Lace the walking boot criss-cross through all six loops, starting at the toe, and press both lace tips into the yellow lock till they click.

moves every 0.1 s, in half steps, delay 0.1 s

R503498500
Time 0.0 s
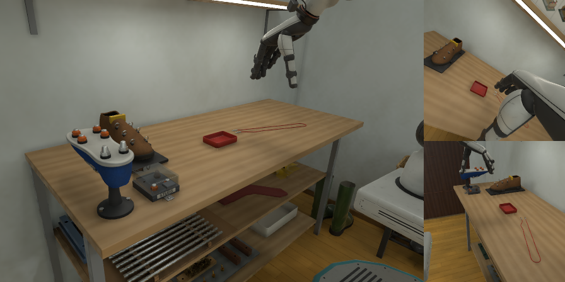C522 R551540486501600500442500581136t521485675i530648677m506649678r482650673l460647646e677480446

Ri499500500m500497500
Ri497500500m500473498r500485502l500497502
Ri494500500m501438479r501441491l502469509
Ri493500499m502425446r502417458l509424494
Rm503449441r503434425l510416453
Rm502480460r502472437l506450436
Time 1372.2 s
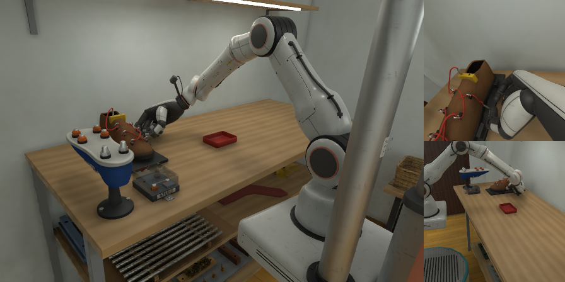C522 R439605505464567435427523564001t525551654i526585655m509562600r486557590l470556581e541506453

R492502488t500497501m500500503r500500503l500500503
R495506488500500497500m500500503r500500503l500500503
R498506491m500500502r500500502l500500501
R500502494
R502500496r500500501
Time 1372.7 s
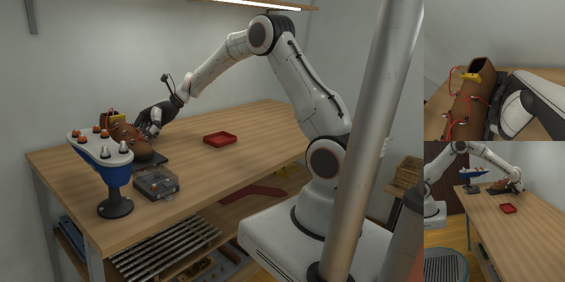C522 R437606503467568435429527565004t525548655i526586656m509561604r486557594l470556584e540506452

hold
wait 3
R500500497
R499502496
R499504496
R499504496
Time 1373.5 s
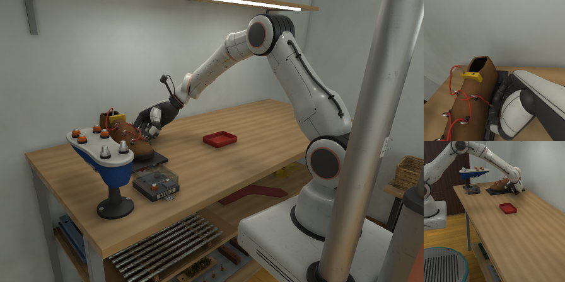C522 R437607502467568435429527565004t525548655i526586656m509561605r486557594l470556584e539506452

R500504494501502499500
R499502493
R497502494
hold
R499504496
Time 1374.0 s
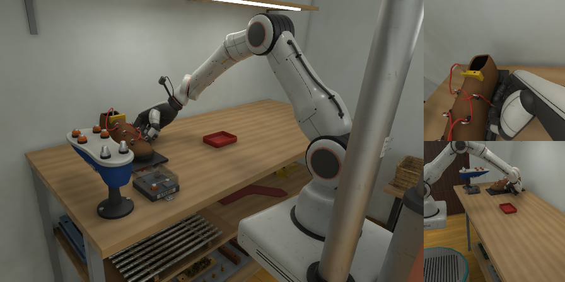C522 R436608501467569436429527566004t524548654i526586656m509561605r486557594l470556584e539506451

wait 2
Rt501501501i500499500
Rt500504501i500497500
hold
Ri500497500
R502500496t501502500i500497500
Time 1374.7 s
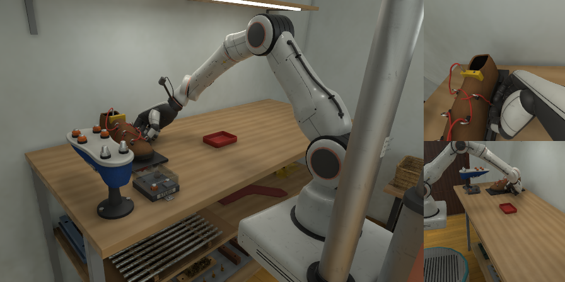C522 R436608501466569436429527566000t523551654i526584657m509561605r486557594l470556584e539506451

Ri500497500
Rt501503501i500496500
Ri501496500
Rt501503501i501495500
Rt501504500i501495499
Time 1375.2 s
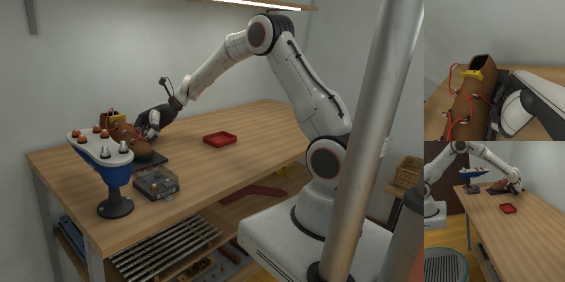C522 R436608501466569436430527566000t524554655i526581657m509561605r486557594l470556584e539506451

Ri501494499
Rt500504500
Rt500500499i500497498r500500499
R499500493t501503498i501495497m500500496r500500496l501501497
Rm500500495l501501496
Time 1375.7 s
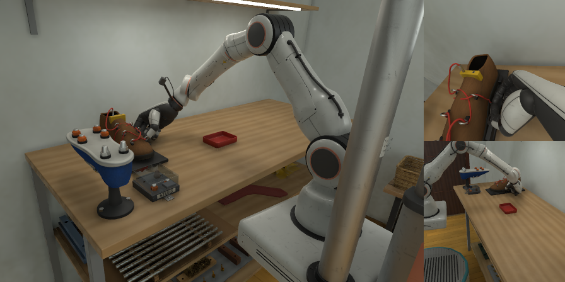C522 R436609501466569436430527566000t524557654i526578657m509561605r486557593l470556584e539506451

Rm500500495r500500496
Rm500500495r500500496l501501497
Rm500500496r500500496l501501497
Rm500500496r500501496l500501497
Rm500500496r500501496l500501497
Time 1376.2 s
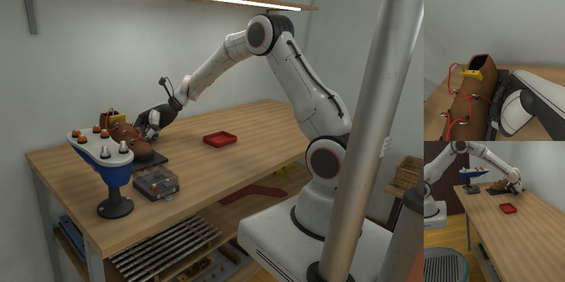C522 R436609501466569436430527566000t524557654i527578657m509561596r486557587l470557578e539506451

R500498494m500500496r500501496l500501497
R502498496m500501496r500501496l500501497
R503496497
R506496500m500502498r499502498l500501498
R506496503
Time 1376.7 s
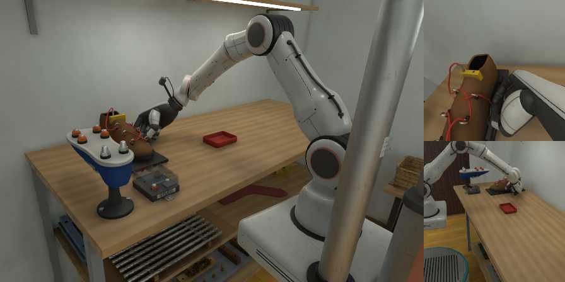C522 R436608501467569436430527566000t525557654i527578657m509563590r486559581l469559574e539506451

R508496506i500496498r499502499
R508496506t500502499i500498499m500500501r500501501l501499501
R507494507m500499504r500500503l501498503
R505494506i500498500m500499505r500499504l501498503
R507496505i500498499l501499503
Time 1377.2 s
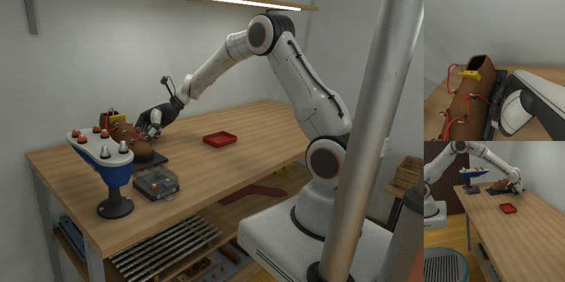C522 R438608503467569436430527566000t525558654i527576656m509563592r486560583l469558575e540506452

R506496503t500502499i500497499l501500501
R506496503t500503499m500500499r500500499
Ri500497499m500500498r500501498l500501498
Ri501496498m500501497r500501497l500501497
Rt500501499i500498499m500501499l500500499
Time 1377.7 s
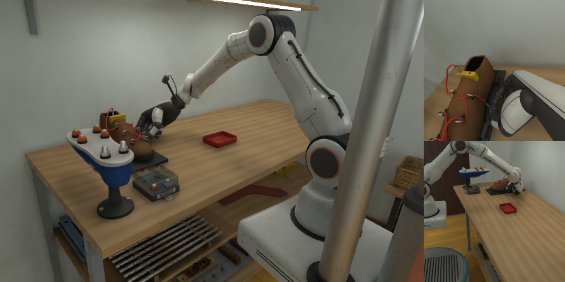C522 R439607504467569436430527566000t525558654i526575656m509563592r486560583l469558575e540506452

Rm500500501r500499501l501499501
Rm500500503l501499502
Rt500499500i500501500r500499503l501499502
Rt500495500i499506500m500500503r500499503l501499505
Rt500492501i499509500m500497507r500498509l500499504
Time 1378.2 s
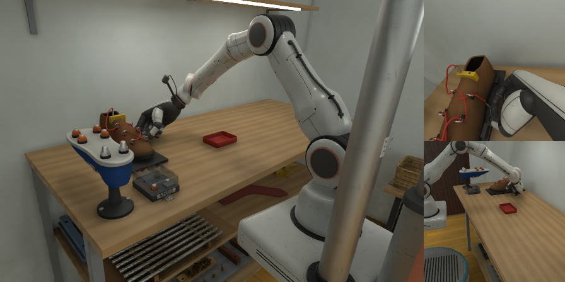C522 R439607504467569436430527566000t524555654i526577656m509563595r486559585l470557577e540506452

Rm500497507
Rt500496500m499498506r500500506l500500502
Rm499500503l500500502
Rt500499500m500501503l500500502
Rl500500502
Rm500502502l501500502
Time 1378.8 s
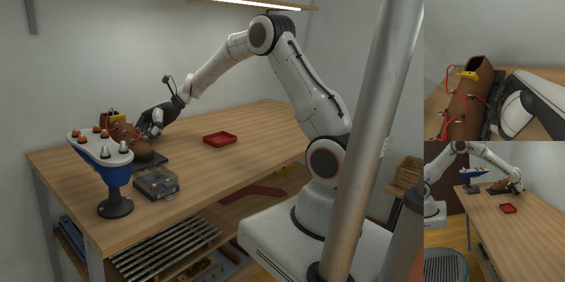C522 R439607504467569436430527566003t524548655i525585657m509561604r486558594l469556583e540506452

R501496501
R504494504l501499501
R505492506l500499501
R505490506
R505490506i500501500
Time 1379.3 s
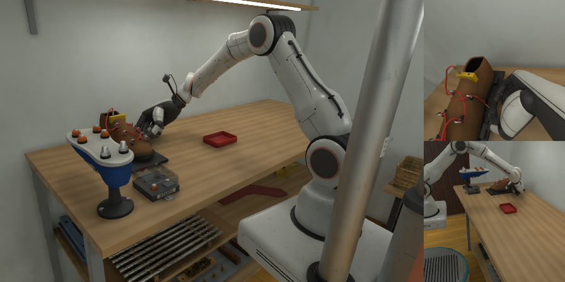C522 R439606505467569436430527566004t524548655i525585657m509562605r486557594l470555584e541506453

R508492506501498504500
R510494508501498510500
R512498508502496517500
R514502509505494523500
R515502511506492524500
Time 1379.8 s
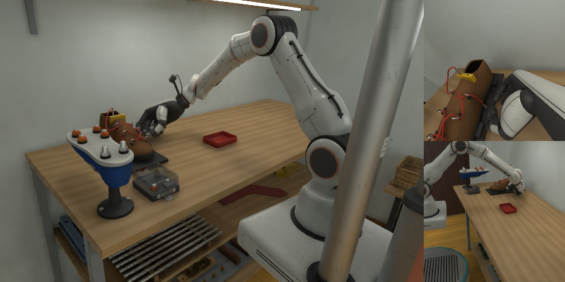C522 R441606507461566436425517564004t524548655i525586657m509562606r486557594l470555585e543507455

R514504509506494524500
R511504506502496520500
R508502503501496513500
R504500502501498507500
R503498500
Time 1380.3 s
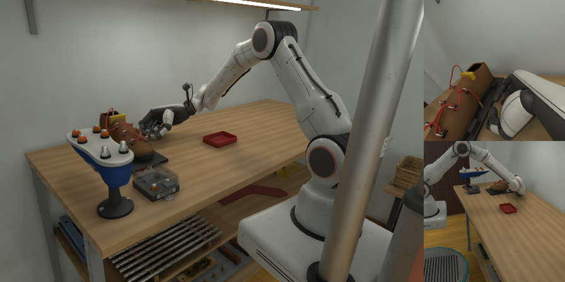C522 R443606509454562437420503560004t524548655i525586657m509562606r486557594l470555585e544510459

hold
hold
R499496496499502496500i500499500
R495496494498502491500
R491494490496504487500
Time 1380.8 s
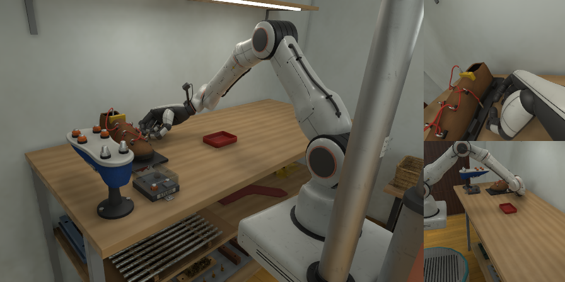C522 R442606509456563436421507561004t524548655i526585657m509562606r486557594l470555585e544509458

R487492485495506480500
R485490481495506477500
R484492482495506477500
R485496484495506480500
R489500485498504486500
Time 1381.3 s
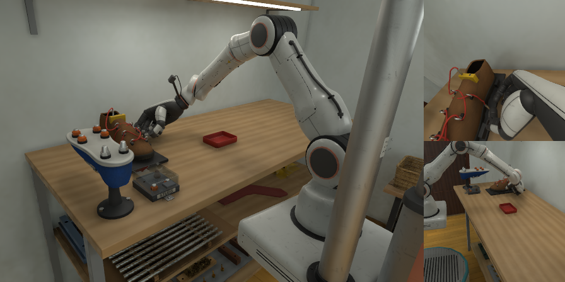C522 R439605505464567435428524565004t524548655i526585657m509562606r486557594l470555585e541506453

R494504487500502492500
R496504490
R497504494
R499502496
hold
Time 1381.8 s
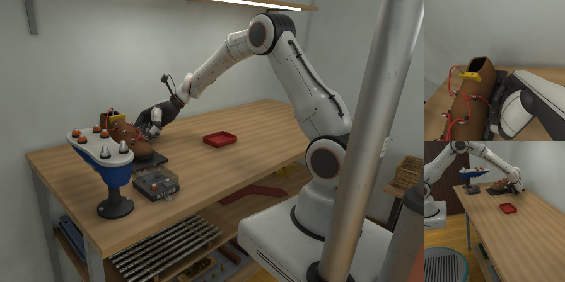C522 R437607503466568435430527566004t524548655i526585657m509562606r486557594l470555585e540506452

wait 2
R501500499
R500500497
R500502494
R500502494
R499504493
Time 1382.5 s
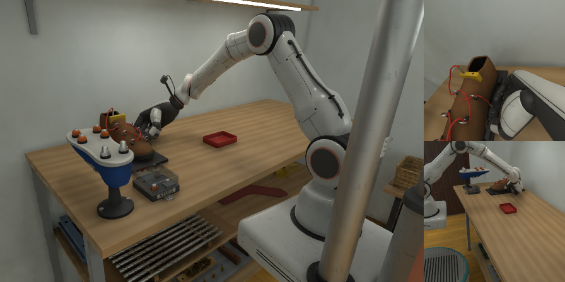C522 R437607502466568435429527566004t524548655i526585657m509562606r486557594l470555585e540506451

R499504493
R500504492
R500502494
R500502494
R500504494501498499500
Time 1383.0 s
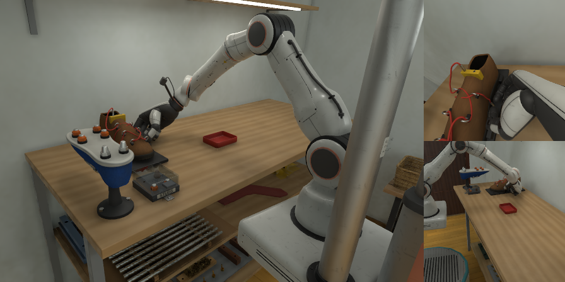C522 R437608501466568435429527566003t524549654i526585657m509562606r486557594l470555585e539506451

hold
R499502496500500500500
Rt500498502
hold
Rt500500502i500497500
Rt500503501i500495500
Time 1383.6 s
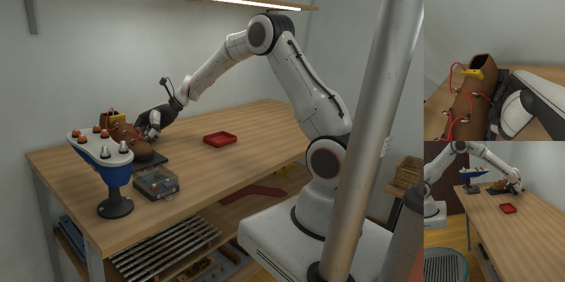C522 R437609501466568435429527565003t524549654i526585657m509562606r486557594l470555585e539506451

Ri500495500
Rt501503501i501495500
Rt501503501i501494500
Ri501494499
Rt500504500i500494499
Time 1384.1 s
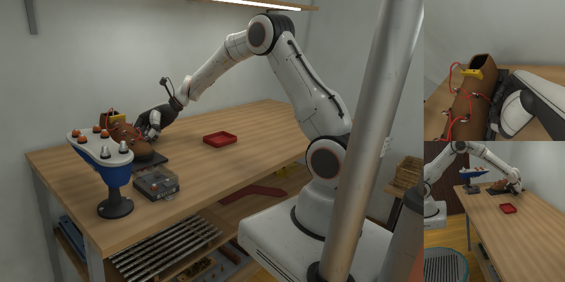C522 R437609501466569435429527565000t524552655i526579658m509562605r486557594l470555585e539506451

Rt500504500
Rt500504500
Rt500504500
Rt500505500
Rt500501500i500498499
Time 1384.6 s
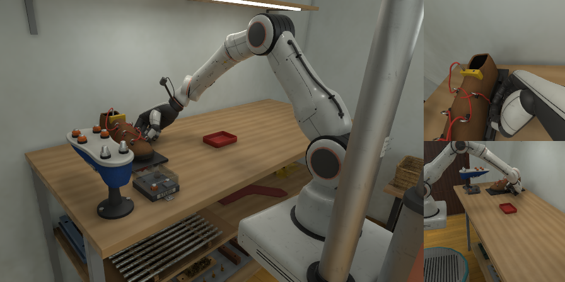C522 R437609501466569435429527565000t524555655i526577658m509562605r486557594l470555585e539506451

Rt501502499i501496498m500500499r500500499l501500499
Rt501503498i501494497m500499495r500500496l501501496
hold
Rt501504498i501494497m500500495r500500496l501501496
Rm500500495r499500496l501501497
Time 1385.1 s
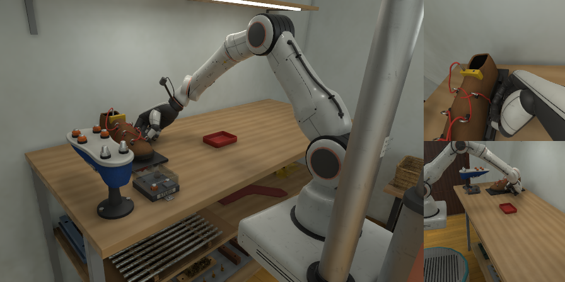C522 R437609501467569435429527565000t524556655i526576657m509561601r486557590l470556581e539506451

Rr499500496l501501497
Rm500500496r500501496l500501497
Rm500500496r500501496l500501497
R499500493
R500500494m500501496r500501496l500501497
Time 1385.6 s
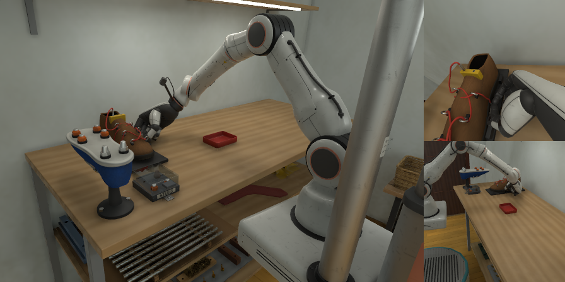C522 R437609501467569435429527565000t524556655i526576657m509562594r486558584l470558576e539506451

R502500496
R503498497
R506498500m500502498r499502498l500501499
R507496502
R507496505t500503498i501497498m500501500
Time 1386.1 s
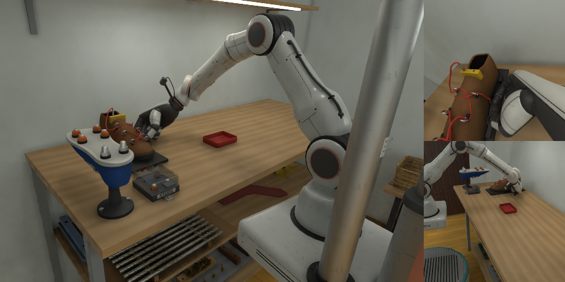C522 R437609501467569435429527565000t525556655i526576657m509564589r486560580l469560573e540506451

R507494505t500502499i501497499m500499503r500500502l501499502
R507494505m500498505r500499504l501498503
R507494505m500499505r500499504l501498504
R505496506r500499503
R505496506
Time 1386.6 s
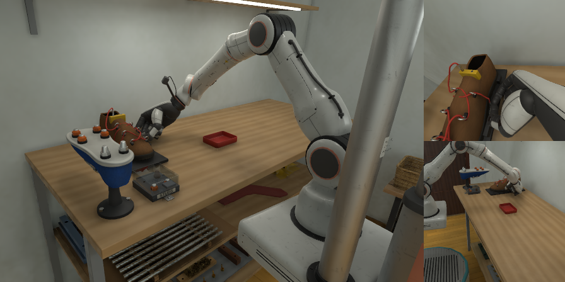C522 R439608503467569435429527565000t525556655i527575657m509563595r486559585l469558576e540506452

R506496503m500500502l501500501
hold
R503498500
hold
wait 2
R501498499501500499500
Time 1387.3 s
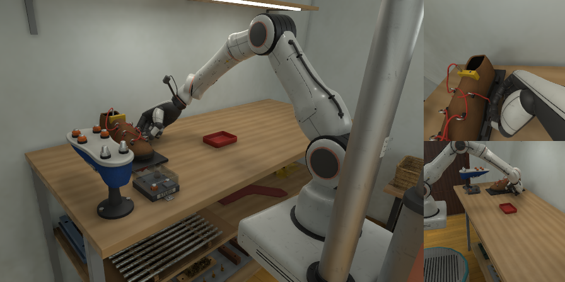C522 R439607503467569435429527565000t525556655i527575657m509563597r486559585l470558577e541506452

R500496500504500499500
R499496501509498498500
R497496500510498496500
R497496500512498495500
R496496501514498495500
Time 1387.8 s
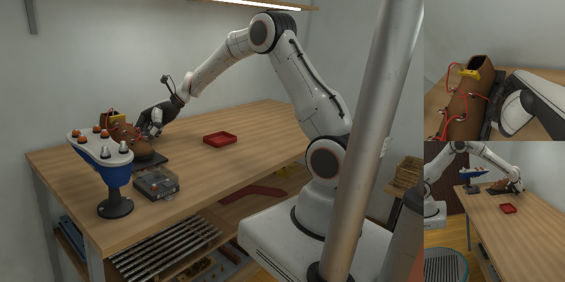C522 R439607504470574440429524566000t525556655i527575657m509563597r486559585l470558577e540504450

R496496501514496495500
R497498500514496495500
R497498500514498495500
R497496500513498496500
R496496501513498496500
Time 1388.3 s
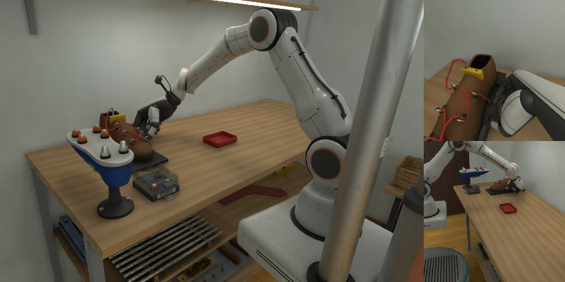C522 R437608505475583450428519567000t525556655i527575657m509563597r486559585l470558577e540502447

R496498501514498495500
R497498500514498495500
R497498500513498494500
R497498500513496494500
R497498500514496495500
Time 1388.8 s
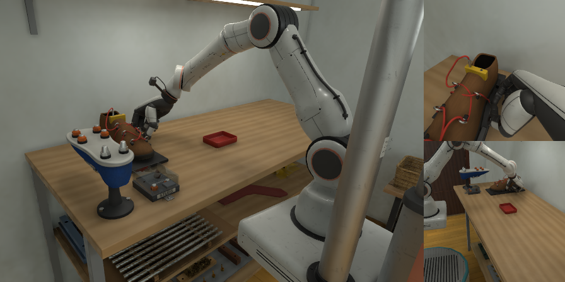C522 R436608506480589460427514567000t525556655i527575657m509563597r486559585l470558577e539501444

R499498499514498495500
R497500497513498496500
R499500499514498495500
R497500500514498495500
R497498500513498496500
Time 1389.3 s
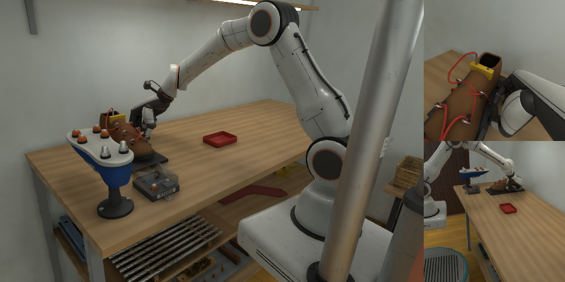C522 R435609506485595472426509567000t525556655i527575657m509563597r486559585l470558577e538499440

R499500499512498495500
R500498497509498498500
R500498497506498497500
hold
hold
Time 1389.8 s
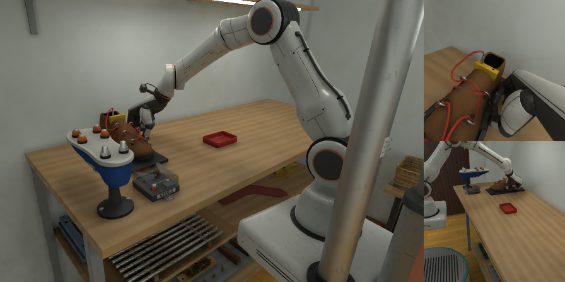C522 R435609507489597478426506566000t525556655i527575657m509563597r486559585l470558577e538498439

R503500500
hold
hold
hold
hold
R503500500
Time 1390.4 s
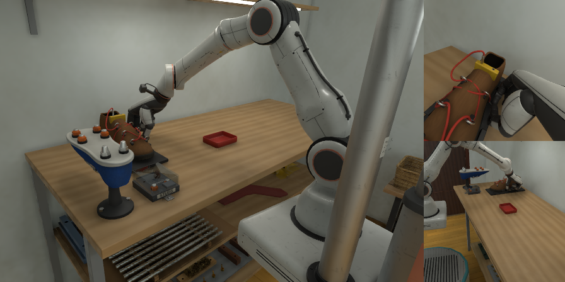C522 R435609507489597478426506566000t525556655i527575657m509563597r486559585l470558577e538499439

hold
hold
hold
Rt500501499i500499499
Rt500499500i500499500
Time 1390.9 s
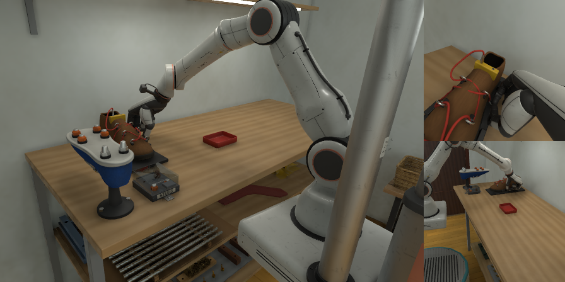C522 R435609507489597478426506566000t525556655i527575657m509563597r486559585l470558577e538499439

Ri500501500
Rt500498500i500502500
Rt500494500i499508499m500500503r500500503l500499502
Rt500493500i499509499m500498505
Rt500496500i499507500m499498505r500500503l500499502
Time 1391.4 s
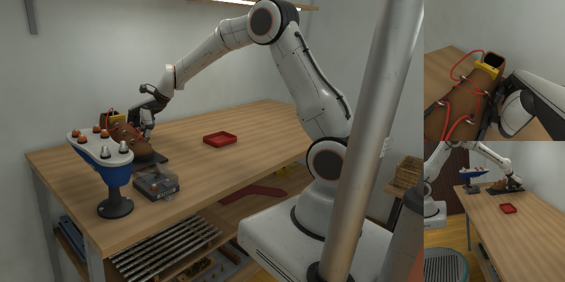C522 R435609507489597478426506566000t524551654i526581657m510562599r486559587l470557579e538499439

Rm499499504r500500503l500500502
Rm500501503r500500503l500500502
Rm500501503r500500503l500500502
R503496500l501500502
R503494500r500499502l501500502
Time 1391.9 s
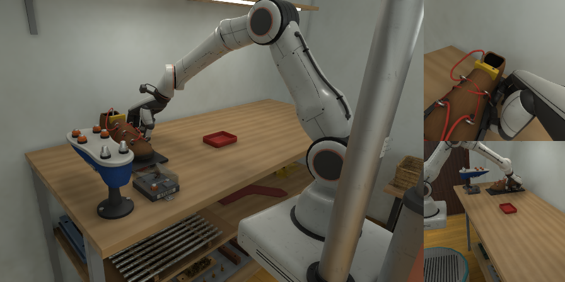C522 R435609507489597478426506566003t524549654i526586657m509561605r486558592l469556582e538499439

R503492500l501500502
R504490502r500499501l500499502
R503486503t500499500
R503486503499500501500
R506488503496500504500
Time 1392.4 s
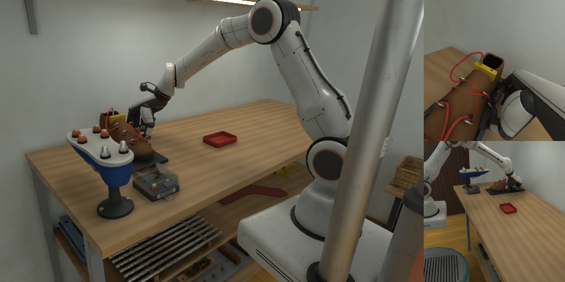C522 R435607507488597478426506566004t524548654i526586657m509562605r486557594l469555585e539498439

R508490506491498508500
R511494509485498513500
R512498513478498520500
R513502515473498524500
R515502516473498527500
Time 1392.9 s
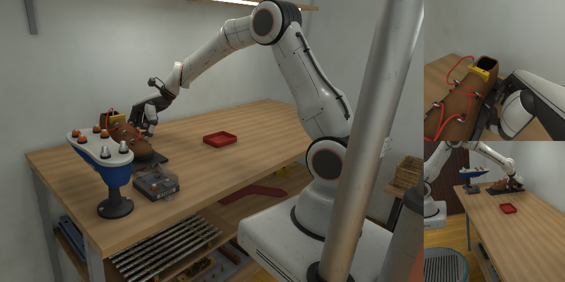C522 R437606509478591465424506564004t524548654i526586657m509562605r486557594l469555585e541501445

R515502516473498527500
R515504516472498526500
R513506515472498526500
R512504513473498524500
R512504511478498520500
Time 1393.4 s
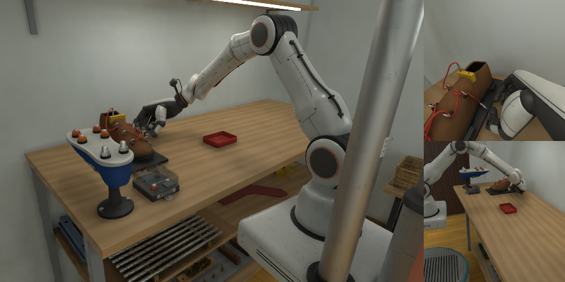C522 R439606512460572444421504561004t524548654i526586657m509562605r486557594l469555585e542509457

R510502508484500515500
R506500503490500509500
hold
hold
hold
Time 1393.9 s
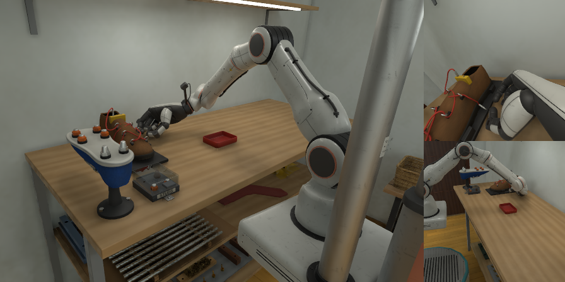C522 R440606513454562436420503560004t524548654i526586657m509562605r486557594l469555585e542513461

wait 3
R500498497
hold
R501498499
hold
hold
R500496497499502499500
R496496493499506496500
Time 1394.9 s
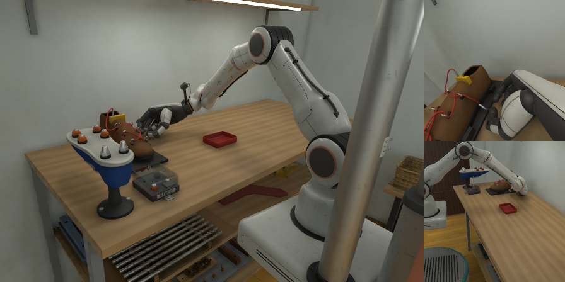C522 R440606513454562436421504561004t524548654i526586657m509562605r486557594l469555585e542513461

R494494487502510493500
R492490483502512490500
R490488480501514489500
R490490480502516487500
R491494481502512490500
